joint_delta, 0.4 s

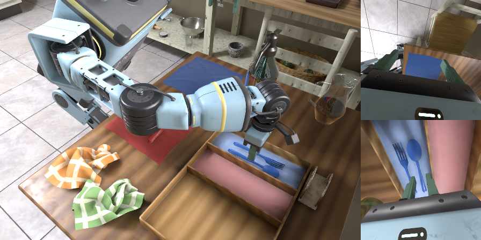R joints 126 27 -91 62 90 -91 48, 664 -227 816, 0 -1 -100, -23 -97 1, 26. L joints 150 77 -83 124 -66 112 -52, 370 362 981, 0 0 -100, 97 -26 0, 110. Torso joints 281. Base. Camera 657 -763 1446, -28 65 -71, 92 39 0

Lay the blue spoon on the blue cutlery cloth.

R491500500502495508502500 B500500500
